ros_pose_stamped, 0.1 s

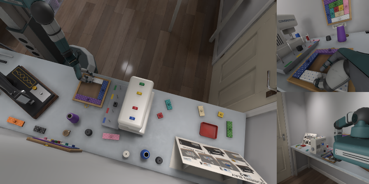R 493 -296 33, 83 6 -56, 6 -100 -1, 14, tips 15 27 124, 15 68 126, 6 44 70. Base. Camera 872 -695 1141, -4 33 -94, 97 25 5
pose: {position: {x: 0.4934, y: -0.2962, z: 0.0332}, orientation: {x: -0.883, y: -0.025, z: -0.469, w: 0.020}}
gripper: {position: 0.0144}
thumb: {thumb_x: 0.0148, thumb_y: 0.0266, thumb_z: 0.1242}
index: {index_x: 0.0152, index_y: 0.0676, index_z: 0.1257}
middle: {middle_x: 0.0060, middle_y: 0.0444, middle_z: 0.0704}
base: {forward: 0.0000, left: 0.0000, turn_left: 0.000}

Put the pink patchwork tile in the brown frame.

pose: {position: {x: 0.4942, y: -0.2888, z: 0.0457}, orientation: {x: -0.883, y: -0.031, z: -0.468, w: 0.023}}
gripper: {position: 0.0135}
thumb: {thumb_x: 0.0149, thumb_y: 0.0259, thumb_z: 0.1242}
index: {index_x: 0.0148, index_y: 0.0674, index_z: 0.1256}
middle: {middle_x: 0.0062, middle_y: 0.0440, middle_z: 0.0718}
base: {forward: -0.0001, left: 0.0000, turn_left: 0.000}
